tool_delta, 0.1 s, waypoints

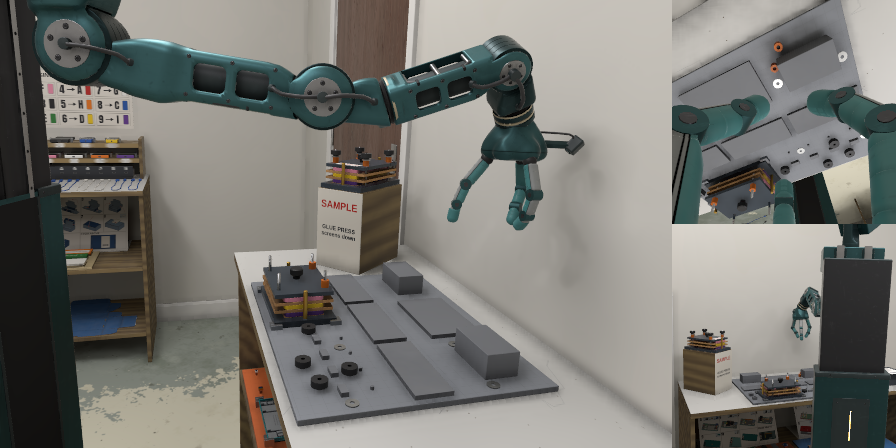R 283 185 837, -1 100 -7, -64 -6 -77, 74, tips 0 -21 152, 25 14 153, -74 42 152. Base. Camera 425, 1 24 97, 100 -3 0

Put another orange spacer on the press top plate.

R499499516500500500499t500500500i500500501m500500500 B500500500
